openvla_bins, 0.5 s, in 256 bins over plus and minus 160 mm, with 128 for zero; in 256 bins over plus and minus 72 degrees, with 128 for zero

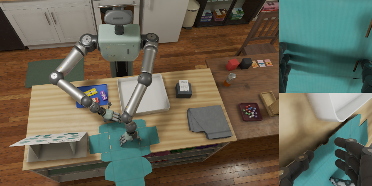R -171 210 1632, 61 47 64, 77 -18 -60, 37, tips 0 -30 146, 23 25 146, 0 25 146, -23 25 146. L -66 361 1594, -4 59 80, 99 -11 13, 126, tips 0 76 145, 23 -76 146, 0 -74 147, -23 -74 147. Base. Camera 1584, 4 -49 -87

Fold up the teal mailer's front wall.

130 122 110 128 128 128 58 128 130 128 128 128 128 128 128 128 128 128 128 128 128 128 128 128 128 255 128 128 128 128 130 129 128 128 128 128 128 128 128 128 128
